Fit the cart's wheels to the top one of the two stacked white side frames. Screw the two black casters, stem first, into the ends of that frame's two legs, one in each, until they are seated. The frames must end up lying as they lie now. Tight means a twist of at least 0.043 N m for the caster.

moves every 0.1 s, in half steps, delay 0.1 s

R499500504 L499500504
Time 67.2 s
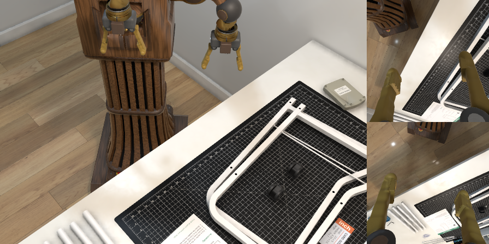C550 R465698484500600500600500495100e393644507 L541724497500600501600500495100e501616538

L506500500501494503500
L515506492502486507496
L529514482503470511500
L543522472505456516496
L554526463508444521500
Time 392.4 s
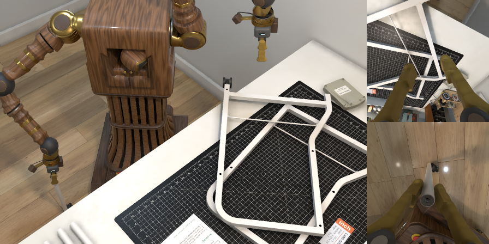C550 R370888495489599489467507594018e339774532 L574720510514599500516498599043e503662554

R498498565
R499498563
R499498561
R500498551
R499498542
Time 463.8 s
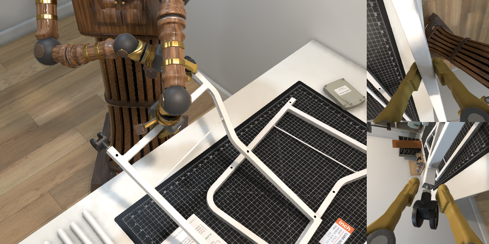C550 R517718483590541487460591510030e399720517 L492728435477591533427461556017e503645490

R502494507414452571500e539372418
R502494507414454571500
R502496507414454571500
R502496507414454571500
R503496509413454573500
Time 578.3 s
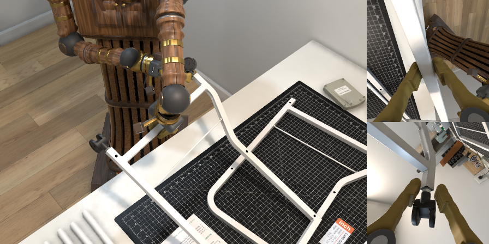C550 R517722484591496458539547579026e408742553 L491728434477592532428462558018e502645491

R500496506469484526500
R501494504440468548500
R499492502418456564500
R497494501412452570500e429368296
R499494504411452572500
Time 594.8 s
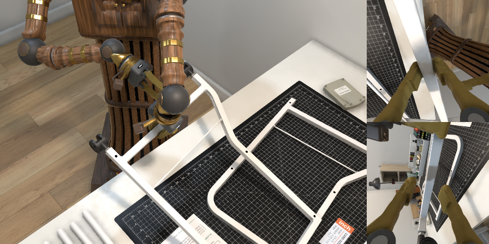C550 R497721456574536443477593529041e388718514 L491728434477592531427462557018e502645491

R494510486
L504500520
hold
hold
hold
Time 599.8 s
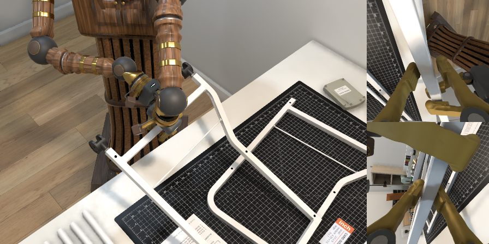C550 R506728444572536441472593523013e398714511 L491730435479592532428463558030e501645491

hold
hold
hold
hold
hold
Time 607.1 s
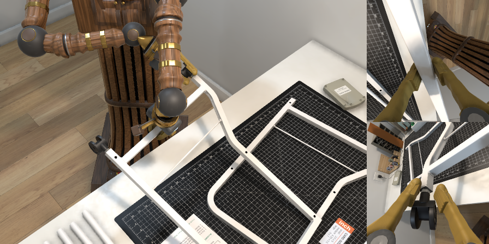C550 R517721482580552470441577475024e398696500 L491730435479592533428463559015e501646490

R502498507
hold
hold
hold
R502498507500498500497
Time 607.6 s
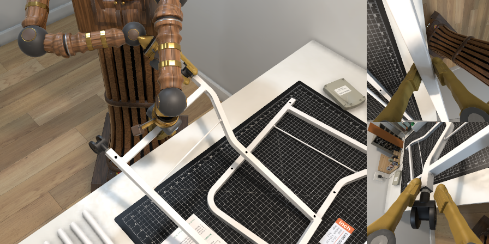C550 R517721482580552470441577475024e398696500 L491730435480592533428463559015e501646490

R501498509503498499485
hold
R501498509
hold
hold
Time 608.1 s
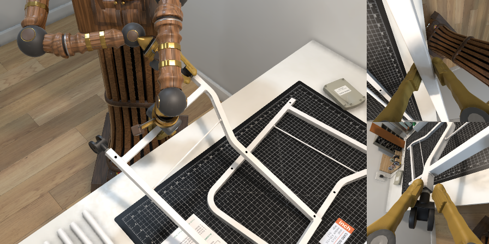C550 R517721482581551471442578475017e398696500 L491730435479592533428463559016e501646490

hold
hold
R500498513495498509510
R501498515489496513491
hold
R501500511496500507483
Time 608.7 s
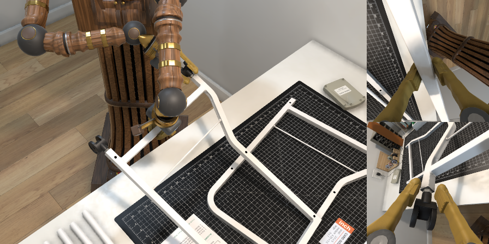C550 R517720483579553471440574471025e399694499 L490730435479592533428463559016e501646490

hold
hold
hold
R502500513502498501495
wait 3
R502500513520508483492
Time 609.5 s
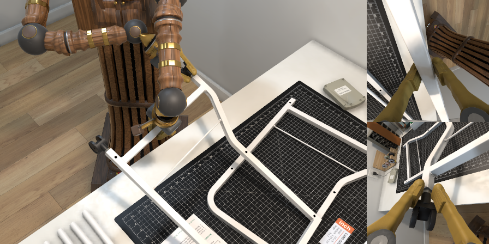C550 R517720482578554469438573471014e400692498 L490730435479592533428463559016e501646490

R501502515538516466500
R501504517553524454500
R501504517556524451500
R503504518558526451500
R505504518558526451504
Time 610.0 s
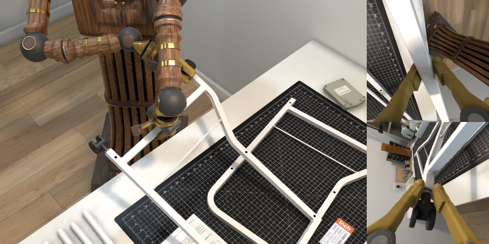C550 R516721482586542471458590504013e395706505 L491730435480592533428463559016e501646490

R505504518558526451500
R504504520558526451500
R506502521558526451500
R506502521558526451500
R506502519558526451500
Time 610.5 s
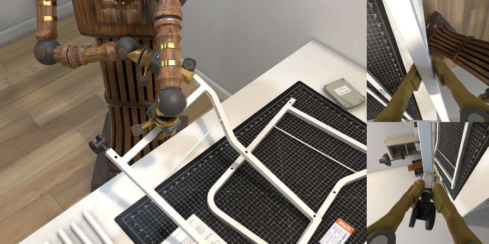C550 R516722482591523465497587549013e396727524 L491730435480592533428463559016e501646490

R506500519557526453500
R506500519557526453500
R506500519553524454510
R505502518538516468500
hold
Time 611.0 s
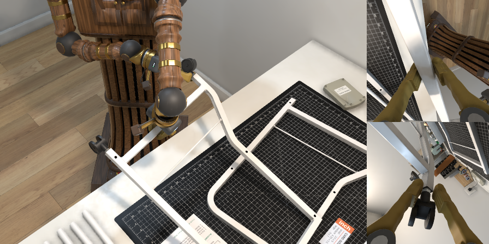C550 R517723484588508453536553577023e407740550 L491730435480592533428463559016e501646490

hold
hold
hold
hold
R500496500469486524500
R497494495440470548500
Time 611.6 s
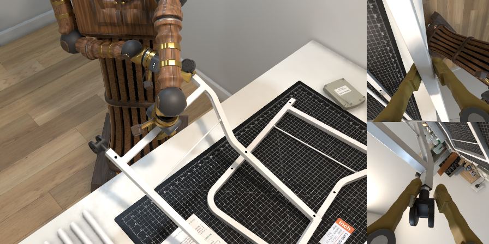C550 R517723485587507452539548578023e410741555 L490730435479592532428463559016e501646490

R497492491418458566500
R496494492414456571500
R499494497411456572500
R501494503417458568500
R501494503442470549500
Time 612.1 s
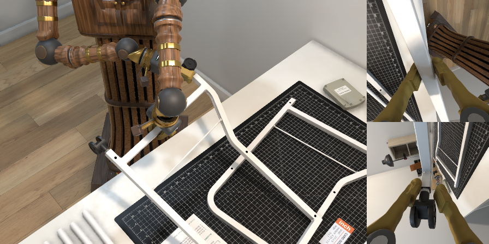C550 R516722483591526468490590542023e396725522 L491730435480592533428463559016e501646490

R499498504471484524500
hold
hold
hold
hold
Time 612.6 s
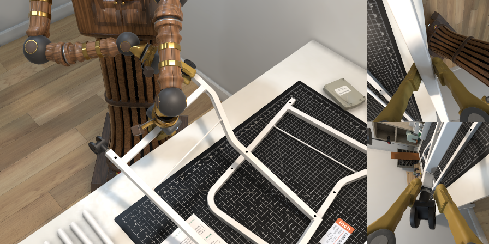C550 R516721482589537472467593516024e395713510 L490730435479592533428463559016e501646490

hold
hold
R502496507499500502497
R502494507499498502500
R502494507499498502488
hold
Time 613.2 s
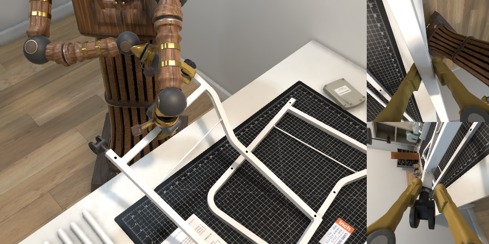C550 R517721482589537472466593516022e395712510 L491730435480592533428463559016e501646490

L504500520502498501500
hold
hold
hold
R499498508502500501510
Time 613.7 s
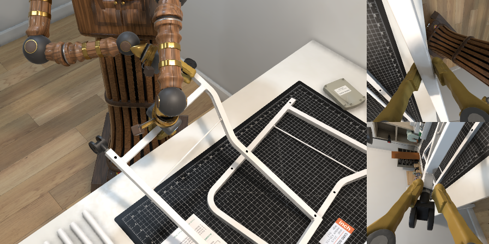C550 R517721482589537472466593515017e395712510 L491730435479592533428463559016e501646490

R499498508502500501506
hold
hold
R499500508
hold
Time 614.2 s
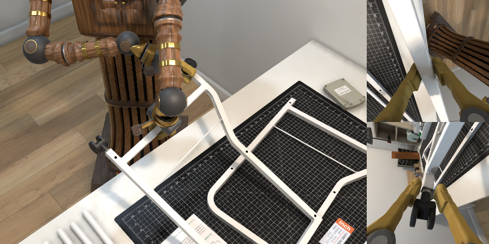C550 R517720482589537472467593515024e395712510 L491730435479592533428463559016e501646490

hold
hold
hold
hold
R502496507479490520500
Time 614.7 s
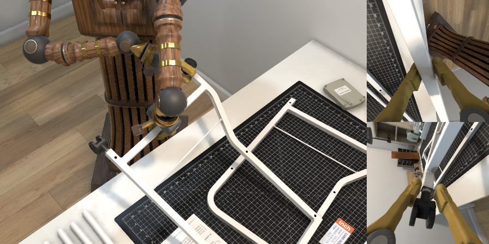C550 R516721482589537472466593516024e395712510 L491730435479592532428463559016e501646490

R502494507457478536500
R504490506440470550500
R502494507440470548500
R502496507459478535500
hold
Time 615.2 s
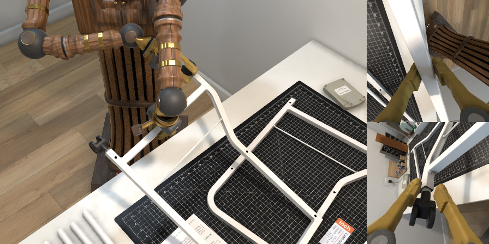C550 R517719482582549471445581482024e397697500 L491730435480592533428463559016e501646490

hold
hold
R500500506500500500500 L502500520
hold
hold
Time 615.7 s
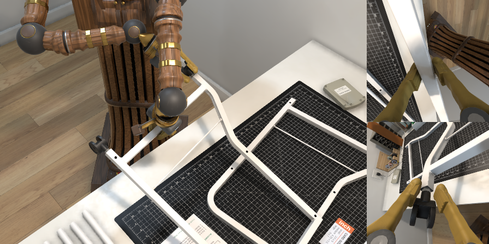C550 R517719482579553471440575473024e399692498 L491730435479592532428463559016e501646490

R502500507500500500497
R504500508498500499500
R504500508498500499490
R504500508500500500490
R503500509500500500491
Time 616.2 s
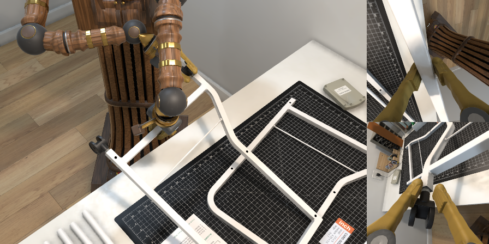C550 R517719482580553470440575472019e399693498 L491730435479592532428463559016e501645490

hold
hold
R501498509500500500495
hold
hold
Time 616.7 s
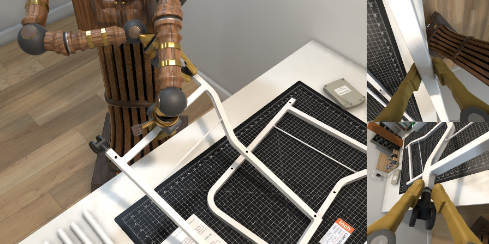C550 R517720482580553470440575472014e399693499 L491730435479592532428463559016e501645490

R501500509525510481492
R501502511548520463500
R501504511563528449500
R500504513565530448500
R502504513566532446500
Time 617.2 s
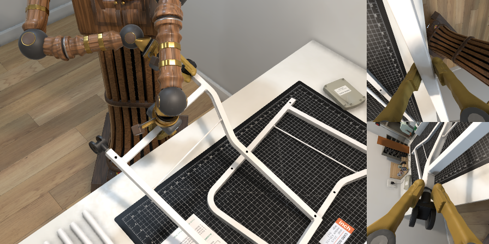C550 R517720482585545472452588496014e396703504 L491730435479592532428463559016e501645490

R504504514566532446500
R503504516566532446504
R503504516566530446500
R503502516566530446500
R505502516563532447500
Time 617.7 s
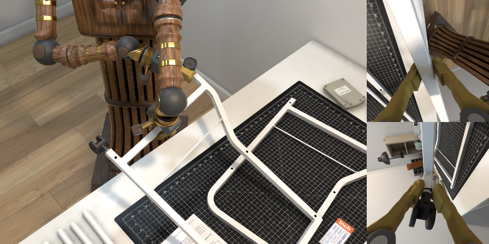C550 R517721482591524467495587549014e397727524 L491730435480592532428463559016e501645490

R505502516563532447500
R505502516560530450510
R504502514543520464509
hold
hold
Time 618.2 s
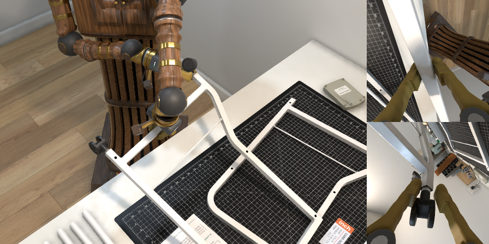C550 R517722484588508453537551578023e409740552 L491730435480592532428463559016e501646490

hold
hold
hold
R499496502472486522500
R496494499445472545500
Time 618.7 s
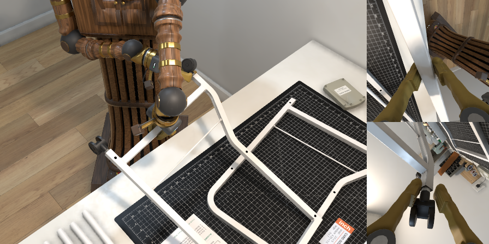C550 R517722484587507452539548579023e410741554 L491730435479592532428463559016e501645490

R496492494425462562500
R495492496420460566500
R498492499418458566500
R499492502418458566500
R501492503418458566500
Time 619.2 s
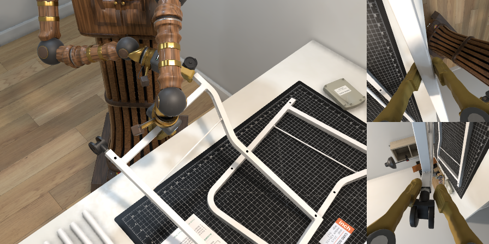C550 R517721483591524467493588546023e397726524 L491730435480592533428463559016e501645490

R501494503418458566500
R503494505417458568500
R503494505423460563500
R504496508448472544500
R502498507476486524500
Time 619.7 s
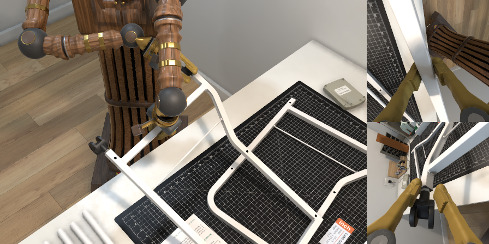C550 R517719482581551471442577474023e399691498 L491730435480592533428463559016e501646490

hold
hold
R500500506500500500500
hold
hold
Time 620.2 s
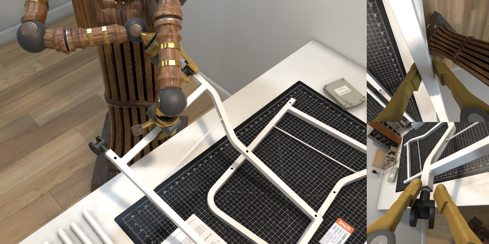C550 R517719482578554470438571467023e400690497 L491730435479592532428463559016e501646490

hold
R501498504500500500497
R503496505500500500487
hold
R502496507
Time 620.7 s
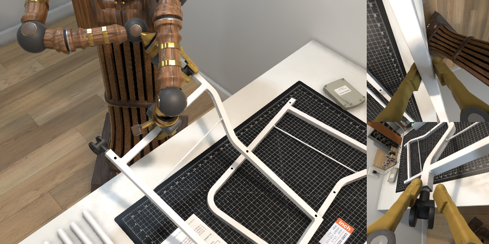C550 R518719482579554470438571467021e400690497 L491730435480592533428463559016e501646490

hold
hold
hold
R499500508501502503514
hold
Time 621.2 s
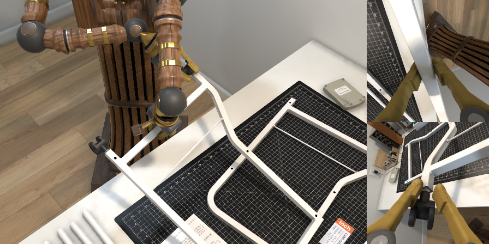C550 R518718482579553470439572467019e400689497 L491730435480592533428463559016e501645490

hold
hold
R500500506
R499504508 L503500518501498503500
R498508508503502499500 L503498518499498504500
